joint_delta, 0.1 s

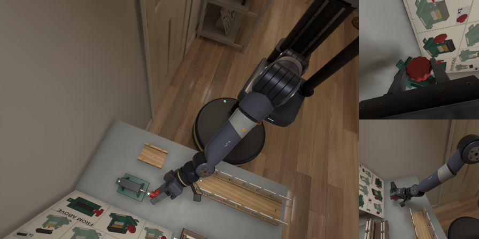R joints 8 64 69 -123 16 -161, 766 -153 78, 76 -34 -55, 62 16 77, 49. Torso joints 509. Camera 782 -117 859, -38 -17 -91, -57 82 9

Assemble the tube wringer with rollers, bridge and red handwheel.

R502505497489501512490
